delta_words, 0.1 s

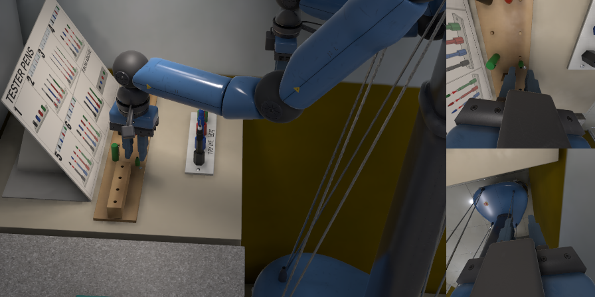R 186 981 1403, -1 100 0, 3 0 100, 30. L -146 1031 1156, 0 100 0, 98 0 -21, 22. Base. Camera 1943, 3 66 75, 100 -5 0

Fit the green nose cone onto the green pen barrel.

L down 5 away 1 tipaway 0 B500500500
